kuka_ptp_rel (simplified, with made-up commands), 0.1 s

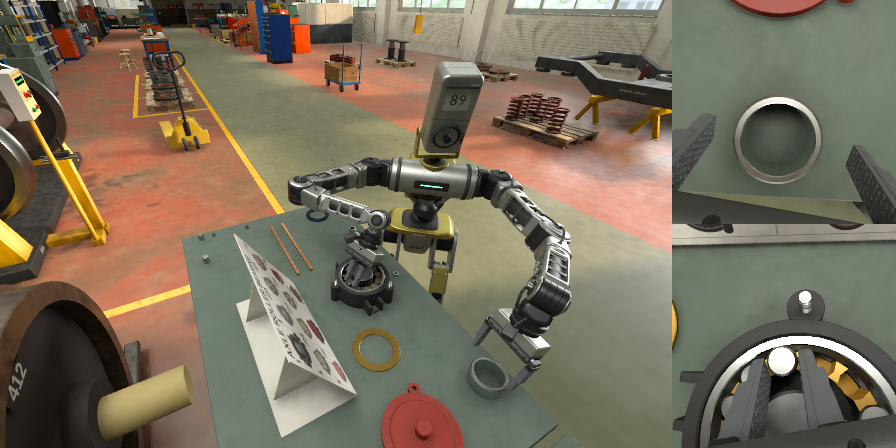R joints 93 47 -95 124 -120 97 110, 441 -210 71, 43 -28 -86, -55 -83 0, 24. L joints 87 21 -72 44 -94 84 -34, 643 170 94, 17 -26 -95, -83 -55 0, 103. Torso joints 356. Base. Camera 1127 -95 774, -79 -19 -58, -24 97 0

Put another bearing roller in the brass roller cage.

R: PTP_REL {A1 0.05, A2 0.00, A3 0.05, A4 0.00, A5 0.08, A6 0.05, A7 -0.03}
R: GRIP(36.0)
